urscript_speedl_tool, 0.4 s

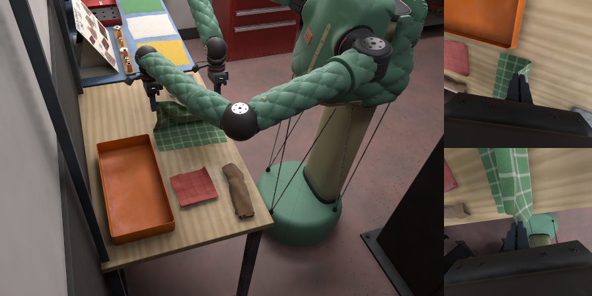R 34 1016 1276, 8 97 -24, -30 25 92, 2. L -221 1017 1195, 8 97 -24, -30 25 92, 2. Base. Camera 2011, 4 72 70, 100 -5 0

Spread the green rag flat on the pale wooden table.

speedl(in_tool([0.001, 0.063, 0.047, 0.10, 0.01, -0.02]), a=5) # right
rq_move(255) # right
speedl(in_tool([-0.001, 0.062, 0.049, 0.10, 0.00, 0.00]), a=5) # left
rq_move(255) # left
set_base([0.000, 0.000, 0.002])
